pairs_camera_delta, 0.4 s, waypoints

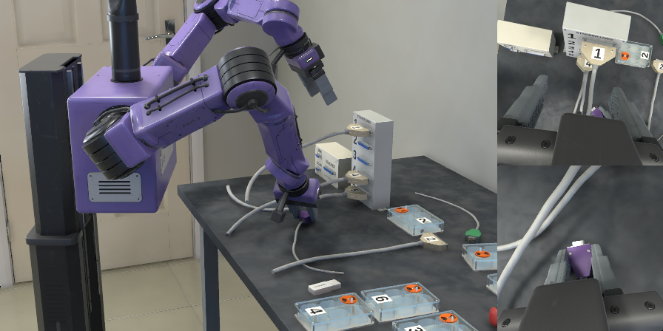R 132 110 1811, 24 54 80, 93 10 -35, 31. L 173 -170 1846, 48 77 42, 32 29 -90, 84. Base. Camera 690, -1 -95 -31

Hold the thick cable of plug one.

R: position x=-63 y=+8 z=-10 rotation rx=-0.5 ry=-17.0 rz=-5.1 grip=-10 | L: position x=+0 y=+0 z=+0 | base forward=+0 left=+0 turn_left=+0.0
